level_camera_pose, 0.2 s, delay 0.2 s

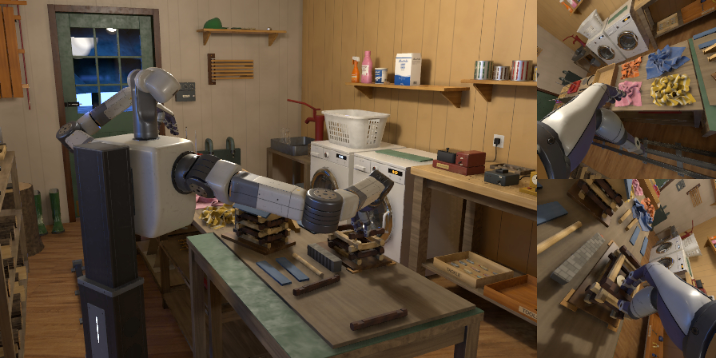R 318 555 1554, 20 98 10, -42 0 91, 13, tips 15 32 124, 23 60 125, 6 60 125, -10 42 56, -22 42 51. L -428 284 2013, 0 100 0, -58 0 -82, 96, tips 15 12 123, 21 -106 124, 4 -106 125, -13 -107 122, -28 -104 102. Base. Camera 685, 0 23 97, 100 0 0
R580639638520598510458500591013t500500500i500500500m500500500r500500500l500500500 L393571753500600500442500418096t500500500i500500500m500500500r500500500l500500500 B500500500

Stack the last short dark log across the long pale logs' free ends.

R580641639520597510459499591000t502515495i500493498m499493497r500499501l501500501
